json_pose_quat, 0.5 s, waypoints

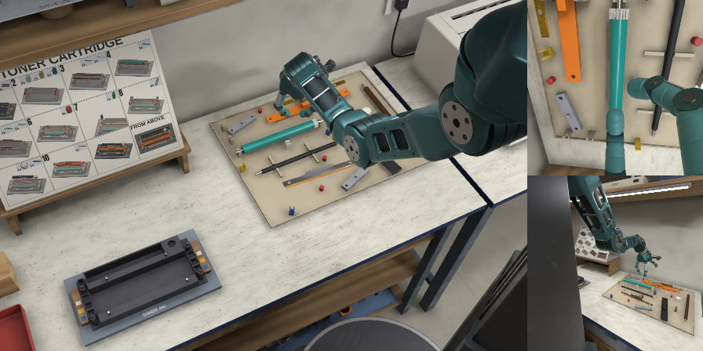R 547 -280 124, 6 -9 -99, -57 82 -10, 90, tips 0 -116 131, 19 11 153, -19 11 153. Base. Camera 11 634 1252, 34 -49 -80, -81 -59 3
{"arm": {"position": [0.547, -0.280, 0.124], "rotation": [0.014, -0.297, 0.953, -0.050], "gripper": 0.090, "thumb": [0.000, -0.116, 0.131], "index": [0.019, 0.011, 0.153], "middle": [-0.019, 0.011, 0.153]}, "base": [0.000, 0.000, 0.000]}

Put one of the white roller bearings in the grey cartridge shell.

{"arm": {"position": [0.543, -0.261, 0.063], "rotation": [0.028, -0.438, 0.897, -0.055], "index": [0.018, 0.011, 0.153], "middle": [-0.018, 0.011, 0.153]}}
